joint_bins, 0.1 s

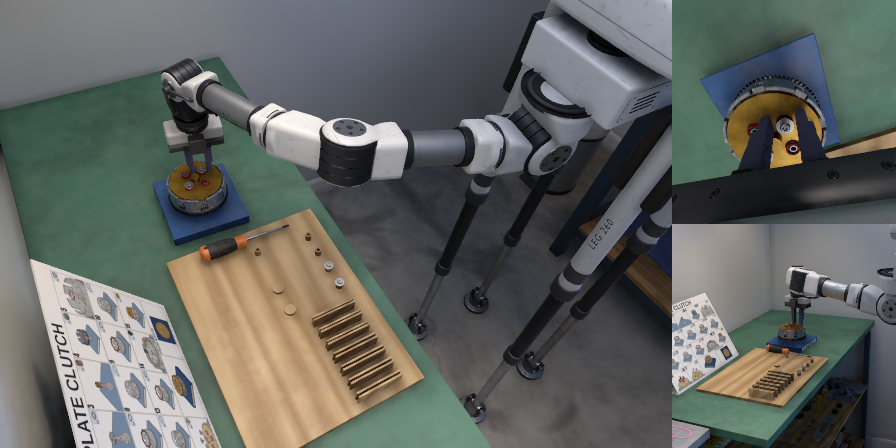R joints 8 96 101 62 79 84 30, 748 -410 105, 0 0 -100, -99 17 0, 26. Torso joints 669. Base. Camera 932 410 933, -35 -52 -78, -87 49 7

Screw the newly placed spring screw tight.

128 128 128 128 128 128 126 0 128 128 128 128
